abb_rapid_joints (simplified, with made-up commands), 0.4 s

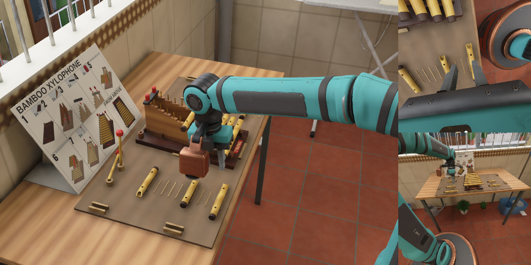R joints 29 -4 113 -3 79 -106, 501 -252 885, -14 2 -99, -97 20 14, 32. Camera 432 609 1646, 10 -79 -60, -99 -13 0
MoveAbsJ [28.7,-4.5,112.6,-2.7,79.2,-106.3], v10, fine, tool0;
g_MoveTo 32.1;

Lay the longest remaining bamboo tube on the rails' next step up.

MoveAbsJ [25.3,-7.1,119.2,-2.0,75.7,-103.0], v200, fine, tool0;
